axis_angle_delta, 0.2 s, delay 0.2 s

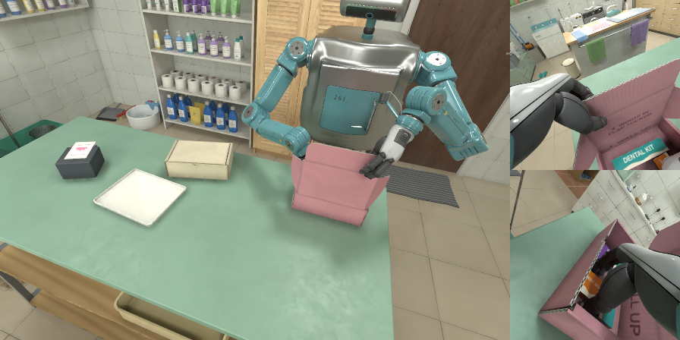R 433 -44 798, 9 1 -100, 0 100 1, 65, tips 15 7 124, 21 86 125, 4 87 125. L 548 65 1018, -4 -42 -91, -100 0 5, 12, tips 16 -33 124, 21 -61 125, 4 -60 125. Base. Camera 1192 -54 1465, -74 -23 -63, -32 95 3

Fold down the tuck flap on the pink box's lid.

right position: 0.0 -0.1 -0.7; rotation: -0.99 0.03 -0.11 1.1; gripper: 6.6; thumb: 0.0 0.0 0.0; index: 0.0 0.3 0.0; middle: 0.0 0.0 0.0
left position: 0.1 0.0 0.0; gripper: 0.0; thumb: -0.1 -0.5 0.0; index: 0.0 0.8 0.0; middle: 0.0 0.8 0.0
